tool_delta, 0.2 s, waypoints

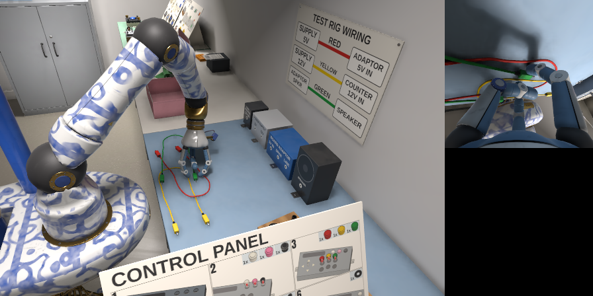R -74 654 737, -3 91 -42, 26 -40 -88, 31, tips 0 24 115, 21 11 146, -20 12 147. Base. Camera 669, 2 60 80, 100 -4 0

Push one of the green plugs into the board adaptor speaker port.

R500501499500500500499t500500500i499501500m500500500 B500500500
